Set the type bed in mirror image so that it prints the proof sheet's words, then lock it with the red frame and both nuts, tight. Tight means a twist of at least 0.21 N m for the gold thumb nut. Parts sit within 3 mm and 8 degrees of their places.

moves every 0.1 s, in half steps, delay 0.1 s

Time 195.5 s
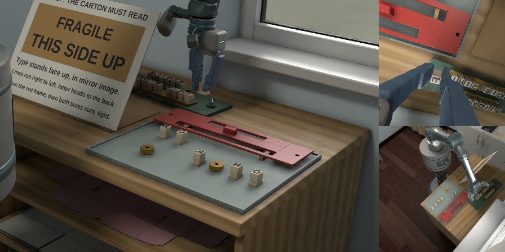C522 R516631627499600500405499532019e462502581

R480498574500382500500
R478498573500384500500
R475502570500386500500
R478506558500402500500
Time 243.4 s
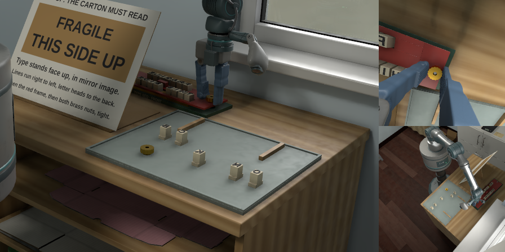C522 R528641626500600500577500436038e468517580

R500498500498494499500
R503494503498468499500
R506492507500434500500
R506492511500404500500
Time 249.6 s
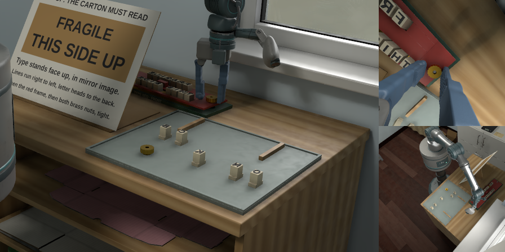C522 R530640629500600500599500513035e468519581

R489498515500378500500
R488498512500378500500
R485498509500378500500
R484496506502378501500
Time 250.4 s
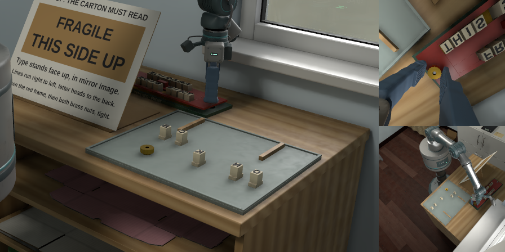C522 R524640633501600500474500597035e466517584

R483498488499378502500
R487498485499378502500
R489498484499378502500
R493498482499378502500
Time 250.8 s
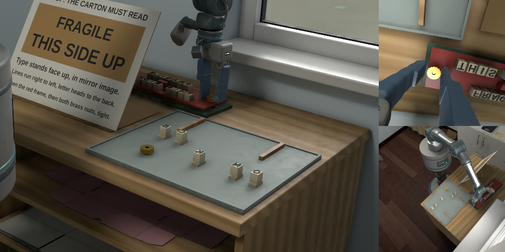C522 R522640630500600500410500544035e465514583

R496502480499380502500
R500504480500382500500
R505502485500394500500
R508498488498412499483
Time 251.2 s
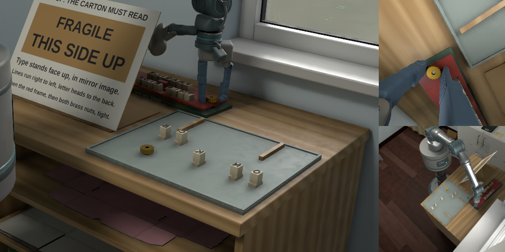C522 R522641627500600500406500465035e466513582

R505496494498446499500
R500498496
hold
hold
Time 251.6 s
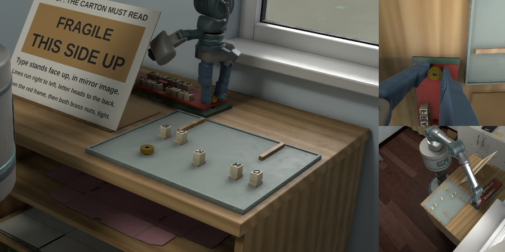C522 R523641627500600500418500443028e466513581

hold
R495498502500534500500
R493498506500568500500
R493498510500600500500
R494498513502612501500
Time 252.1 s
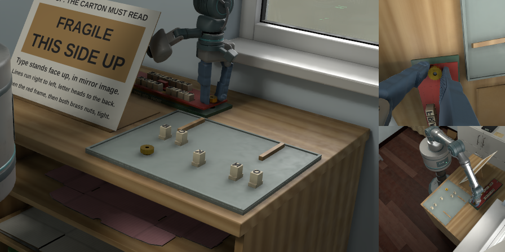C522 R522641628500600499405499470028e466514582

R496498514503620499500
R501498513503620499500
R503498512503622499500
R507498510503622499500
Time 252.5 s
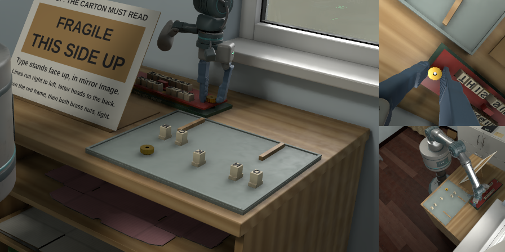C522 R523641630499600499414500551028e466516583

R510498507503622497500
R511496505502622496500
R513496501501622498500
R512496499501622498500
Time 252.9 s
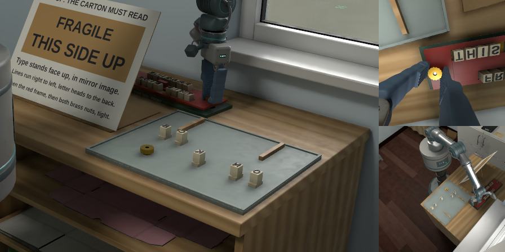C522 R525641632499600500482500598028e466519583

R513496495501622498500
R512496492501622498500
R510496487501622498500
R508496486501622498500
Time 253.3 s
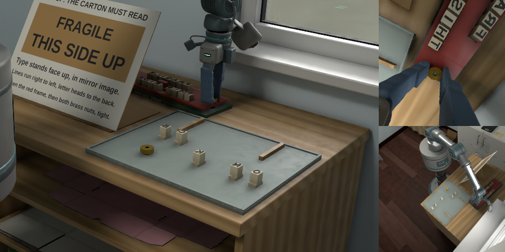C522 R528641632499600501562500578028e468520582

R506496483501622498500
R502496481498622499500
R499496482498622499500
R496496480498620499500
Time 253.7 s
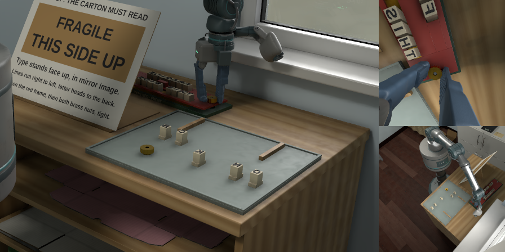C522 R529641629501600501600499494028e468519581

R494496484500608500500
R493496486500588500510
R493496490499552502507
R494496493499520502500
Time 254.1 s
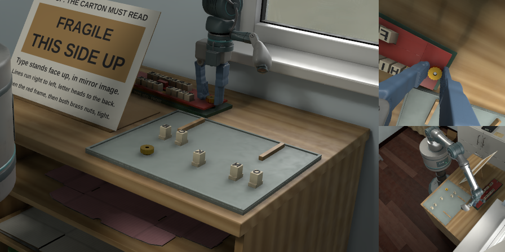C522 R529641627501600500579499439029e468517580

hold
R498496499500494500500
R503494503500468500500
R506490505500436500500
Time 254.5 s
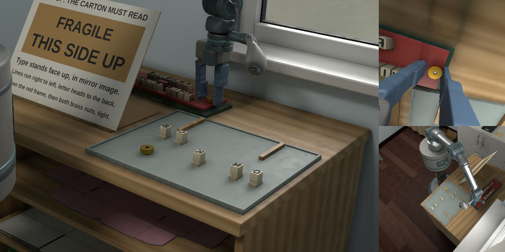C522 R529641626500600500579500438035e468517580

R505492509498408499500
R503494512498394499500
R499496517500386500500
R495496515500384500500
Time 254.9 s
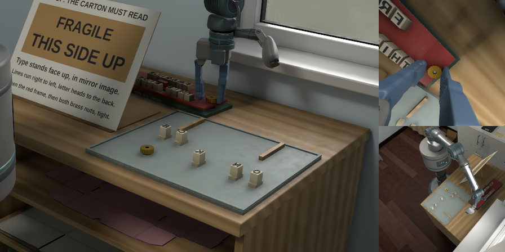C522 R530640629500600500600500508035e468519582

R490498513500384500500
R488498512500384500500
R487498510502384501500
R484498506502386501500
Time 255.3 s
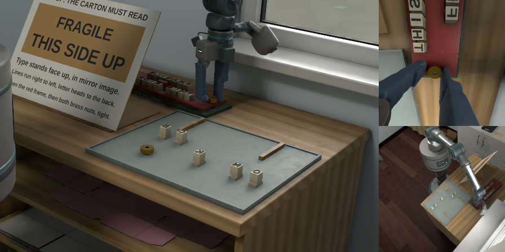C522 R528640632500600500570500572035e467520583

R483496503500386500500
R482496501500386500500
R483500499500384500500
R483504494499386502500
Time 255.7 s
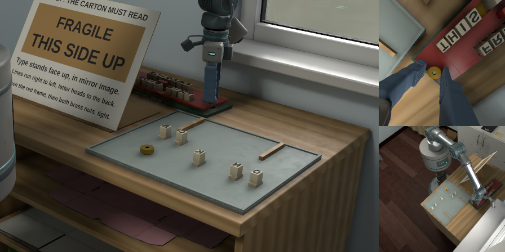C522 R525640633500600500487500599035e466518584

R484502491499398502500
R490500489499416502483
R496498489500450500500
R498498495
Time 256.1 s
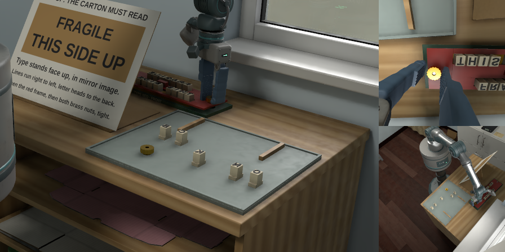C522 R523641632500600500436500576034e466516583

hold
hold
hold
R500496500500534500500
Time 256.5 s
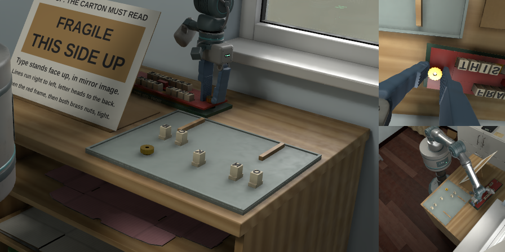C522 R523641631500600500433500575028e466516583

R503496503500568500500
R507496503500600500500
R510496502500614500500
R512496499501622498500
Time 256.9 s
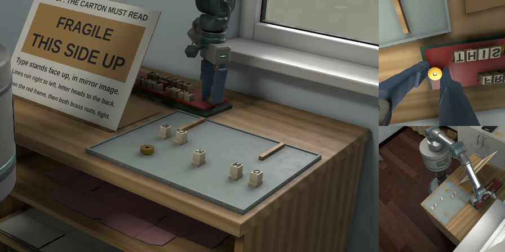C522 R525641632499600500487500599028e466518583

R512496497501624498500
R512496492501624498500
R511496490501624498500
R508496486501624498500
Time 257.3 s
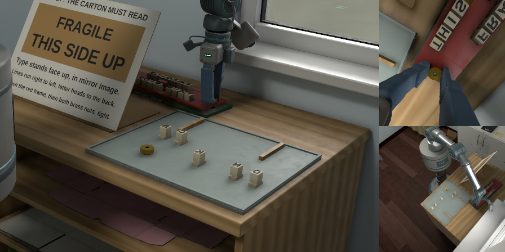C522 R528641632500600501558500581028e467520583

R507496485501622498500
R503496484499610497500
R500496485498594499500
R499496488499558502500
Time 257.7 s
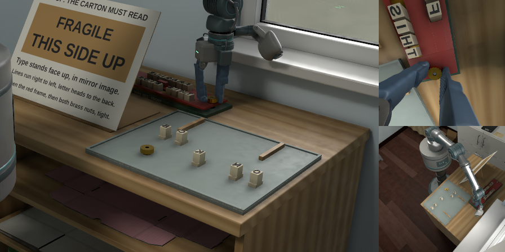C522 R529641630501600501599499517029e468519582

hold
hold
hold
hold
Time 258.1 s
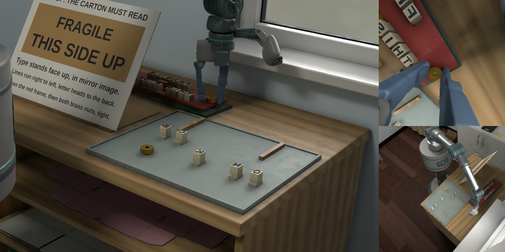C522 R529641629501600500600499500028e468519581

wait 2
R496496494500520500500
R497496492500538500500
R495496491500548500500
R494496493499544502500
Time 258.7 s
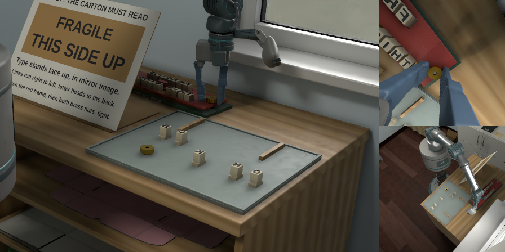C522 R530641628501600500598499481029e468518581

R495498496499530502500
hold
hold
hold
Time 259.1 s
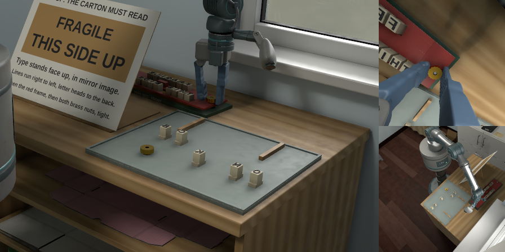C522 R529641628501600500595499468028e468518581

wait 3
R496498498500500500510
R496498498500500500507
hold
hold
R496486498
R499464497
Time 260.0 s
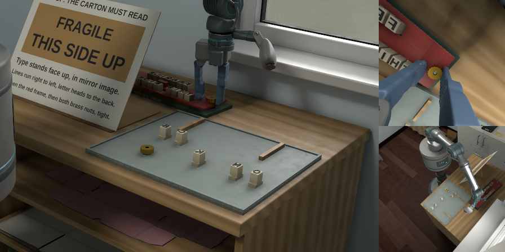C522 R529641628501600500595499468035e468518581

R495448487
R485448469500498500500
R469468438500494500503
R453484404499492502503
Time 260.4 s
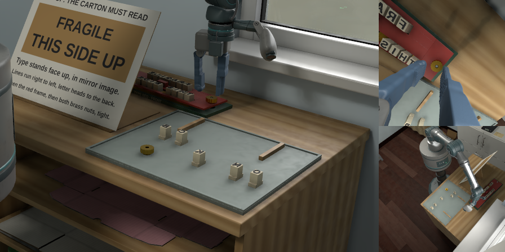C522 R528633624501600500595499469035e467507578

R442492380499492502503
R437496371499490502500
R435498370500490500500
R433500369500490500500
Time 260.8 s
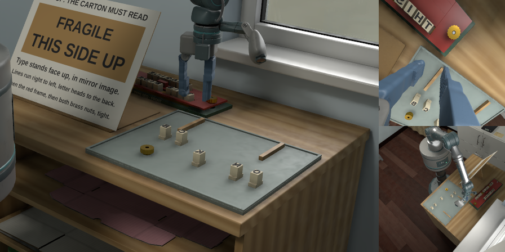C522 R515632598501600500597499476038e465490567

R433498369499490502500
R433498369499490502500
R435500370499490502500
R436504373499490502500
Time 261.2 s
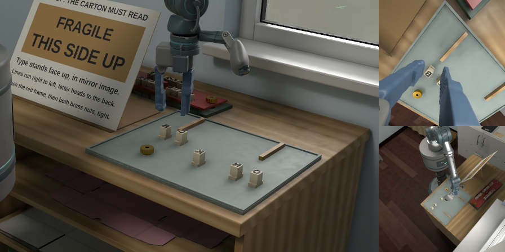C522 R503632575501600501598499482038e465480554

R444514390497492501500
R458526418497494501500
R475530454
R488524482
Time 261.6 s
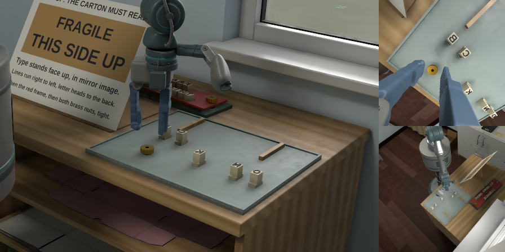C522 R493636554501600500599499487038e468480546

R495514496
R497506501
R497502501
hold
